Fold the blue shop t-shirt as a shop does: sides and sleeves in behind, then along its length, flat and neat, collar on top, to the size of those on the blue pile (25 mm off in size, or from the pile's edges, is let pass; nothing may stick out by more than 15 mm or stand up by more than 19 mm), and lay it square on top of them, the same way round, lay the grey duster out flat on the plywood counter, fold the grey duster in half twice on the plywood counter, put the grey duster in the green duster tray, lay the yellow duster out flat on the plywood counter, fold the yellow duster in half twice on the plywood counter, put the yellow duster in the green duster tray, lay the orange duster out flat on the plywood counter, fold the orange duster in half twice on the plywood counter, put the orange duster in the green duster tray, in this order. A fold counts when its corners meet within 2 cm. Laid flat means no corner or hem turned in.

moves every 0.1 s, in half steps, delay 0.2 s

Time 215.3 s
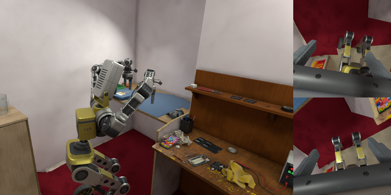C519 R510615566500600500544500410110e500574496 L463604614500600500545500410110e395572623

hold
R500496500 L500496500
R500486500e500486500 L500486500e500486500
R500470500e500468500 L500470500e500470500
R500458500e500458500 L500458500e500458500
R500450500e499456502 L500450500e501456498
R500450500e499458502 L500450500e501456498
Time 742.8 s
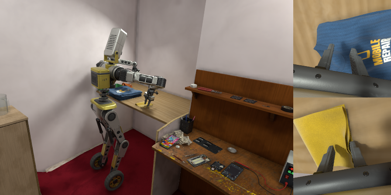C519 R508664669482596519567527431034e532584593 L471627755508598481407500464036e395565762

R513502488497500497500
R516502484497500497500
R516502484497500497500e500488494
R519502483497500497500e499488496
R519504483497500497500e499496491
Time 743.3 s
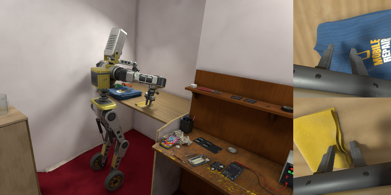C519 R512664665485598515568521430034e532583592 L471627755508598481407500464036e395565762

R517504483497500497500
R512502489
hold
hold
hold
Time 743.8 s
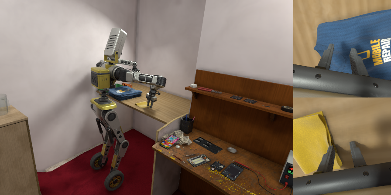C519 R516665662488598513569518430034e532581590 L471627755508598481407500464036e395565762

R507490492499490497500
R514482486500482494500
R515480486500478494500
R513482488500476494497
R510484491504472495500
R506486494510468497500
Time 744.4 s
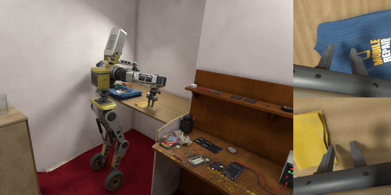C519 R518662659490599512577515438034e532579587 L471627755508598481407500464036e395565762

R505488498511464498500
R505490498512464496497
R505490498511464498500
R503488497511464498500
R505488498511464498500
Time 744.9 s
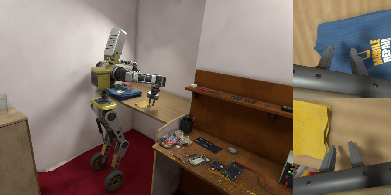C519 R520658658489598517594516469028e530578581 L471627755508598481407500464036e395565762

R505490498511464498496e496492488
R505492498511464498500
R504490499512464496500
R504492499510464495500
R504492499510464497496
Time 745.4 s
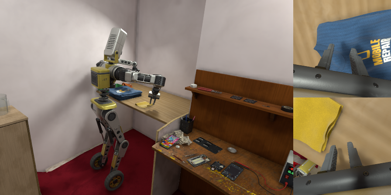C519 R521656657485596523599515500024e529577577 L471627755508598481407500464036e395565762

R504492499511464498500
R504492501511464498500
R504494501511464498500
R504496501511464498496
R504496501511464498500
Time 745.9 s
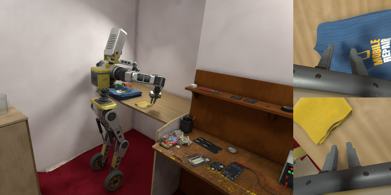C519 R522653657480594527593510535020e528578575 L471627755508598481407500464036e395565762

R503496503511464498500
R503498503512464496500
R501500503510466497500
R502500501505478498500
R502500501503492499497
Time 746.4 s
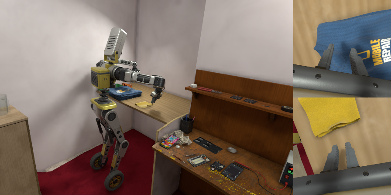C519 R523652658473592529576502565016e528579574 L471627755508598481407500464036e395565762

R500500500
hold
hold
hold
R485502524495500496511e512492532
R473504548491500490522
